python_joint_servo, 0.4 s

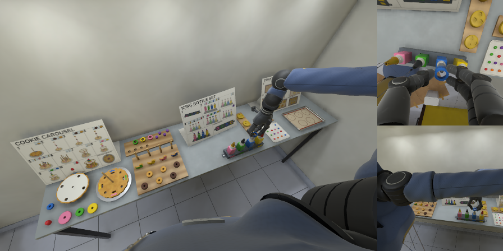R joints 101 77 -124 114 -69 -6 -155, 552 -551 164, -3 0 -100, 19 -98 -1, 25, tips 0 -24 177, 15 24 178, -15 25 178. Torso joints 876. Base. Head -15 50. Camera 138 -21 887, 61 -16 -77, -26 -97 0
arm.servo_j([1.756, 1.341, -2.157, 1.998, -1.203, -0.109, -2.709])
arm.gripper.move(0.025)
arm.move_thumb(0.000, -0.024, 0.177)
arm.move_index(0.015, 0.024, 0.178)
arm.move_middle(-0.015, 0.025, 0.178)
torso.move(0.876)
base.move(0.000, 0.000, 0.000)
head.move(-0.260, 0.874)

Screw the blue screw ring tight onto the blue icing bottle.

arm.servo_j([1.723, 1.331, -2.162, 1.981, -1.168, -0.122, -2.718])
arm.gripper.move(0.010)
arm.move_thumb(0.000, -0.017, 0.176)
arm.move_index(0.015, 0.019, 0.177)
arm.move_middle(-0.015, 0.019, 0.177)
head.move(-0.257, 0.874)
